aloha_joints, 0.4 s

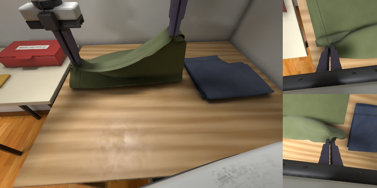R joints 132 33 -112 76 -56 102 -128, 486 -220 1005, -3 0 -100, -22 -98 0, 4. L joints 105 15 -87 62 99 -102 36, 558 99 908, 1 0 -100, -20 -98 0, 6. Torso joints 196. Base. Head -16 50. Camera 144 -21 1161, 62 -18 -77, -27 -96 0
[1.825, 0.262, -1.519, 1.074, 1.723, -1.782, 0.631, 0.05, 2.299, 0.570, -1.955, 1.321, -0.979, 1.786, -2.233, 0.03, 0.196, 0.000, 0.000, 0.000, -0.278, 0.872]

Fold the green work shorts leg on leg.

[1.805, 0.243, -1.533, 1.032, 1.700, -1.740, 0.612, 0.05, 2.242, 0.557, -1.967, 1.287, -1.037, 1.728, -2.270, 0.00, 0.197, 0.000, 0.000, 0.000, -0.278, 0.872]
